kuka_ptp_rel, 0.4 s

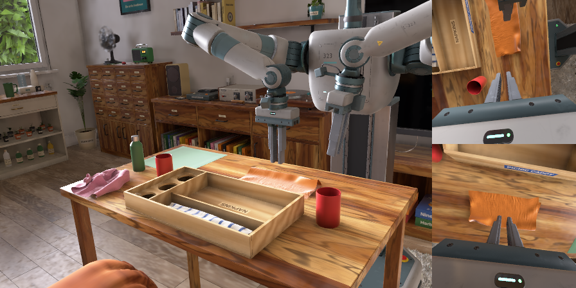R joints 110 22 -118 122 -84 63 94, 475 -67 82, 0 -1 -100, 0 -100 1, 16. L joints 120 36 -122 121 108 -57 -17, 511 131 152, 0 -17 -99, -100 0 0, 16. Torso joints 604. Base. Camera 1415 495 460, -73 -63 -28, -64 77 -6

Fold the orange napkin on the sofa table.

R: PTP_REL {A1 -1.67, A2 -0.97, A3 -2.27, A4 -0.58, A5 -2.65, A6 -2.06, A7 0.96}
R: GRIP(50.9)
L: PTP_REL {A1 0.23, A2 -0.14, A3 -0.37, A4 0.00, A5 0.14, A6 0.31, A7 -0.10}
